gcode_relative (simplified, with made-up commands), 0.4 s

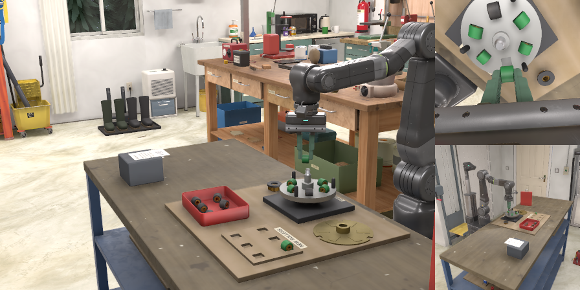R 453 -16 1236, 0 0 -100, 85 -53 0, 19. Base. Camera 1196 1336 1705, -32 -91 -27, -94 34 -3

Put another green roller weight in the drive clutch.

G91 G1 X-8.0 Y-8.5 Z-47.1 A0.4 B-0.1 C6.2 S0.0
